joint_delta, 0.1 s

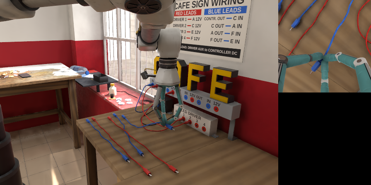R joints 102 56 -118 114 87 -70 51, 534 -282 96, 1 0 -100, 99 11 1, 0, tips 0 -10 199, 1 2 199, -6 4 197. Torso joints 392. Base. Camera 54 -809 433, 54 78 -30, 82 -57 0

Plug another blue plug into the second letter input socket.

R516447512488525492327505t500512496i484490492m512493495
